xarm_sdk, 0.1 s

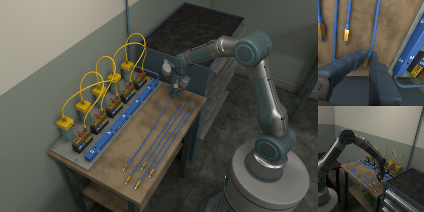R 584 -193 42, 22 -2 -97, 97 -6 23, 12. Base. Camera 175 866 1051, 30 -65 -70, -90 -44 3
arm.set_servo_cartesian([583.7, -193.0, 42.5, 167.0, 0.5, 86.3])
arm.set_gripper_position(118)
base.move(0.0, 0.0, 0.0)

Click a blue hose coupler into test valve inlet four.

arm.set_servo_cartesian([587.7, -188.0, 48.7, 165.4, 0.1, 84.2])
arm.set_gripper_position(61)
base.move(0.0, 0.1, 0.0)
